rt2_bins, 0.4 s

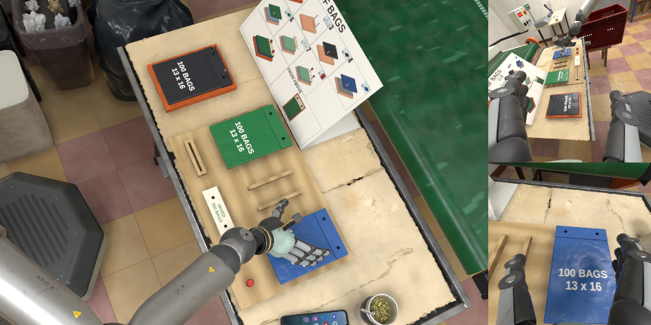R 668 -541 860, 78 -15 -61, -9 -99 14, 126, tips 0 -80 142, 23 79 144, 0 79 144, -23 78 144. L 567 138 1129, 2 -91 -41, -93 14 -35, 126, tips 0 76 145, 23 -74 147, 0 -74 147, -23 -74 147. Base. Camera 281 -617 2013, 29 24 -93, 82 -56 12

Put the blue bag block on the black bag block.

0 127 109 123 129 128 128 0 128 128 128 128 128 128 128 128 128 128 128 128 128 128 128 128 128 128 0 128 128 128 128 128 128 128 128 128 128 128 128 128 128 128
